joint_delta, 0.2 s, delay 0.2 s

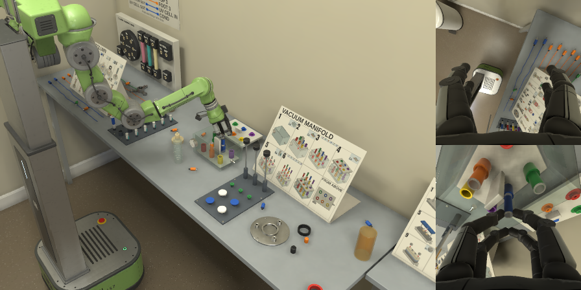R joints 16 10 20 78 138 104 81, 587 -389 107, 31 -27 -91, 66 75 0, 10, tips 18 -12 146, 18 14 147, -18 6 144, -18 -6 144. L joints 85 11 79 26 113 156 -133, 121 687 284, 0 -1 -100, 95 32 0, 126, tips 18 74 147, 18 -74 147, -18 -74 147, -18 74 147. Torso joints 782. Base. Camera -469 -1647 1204, 51 64 -58, 78 -63 0

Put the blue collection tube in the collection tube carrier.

R500500500500500500500505t500496500i500502500m500503500r500497500 B500500500
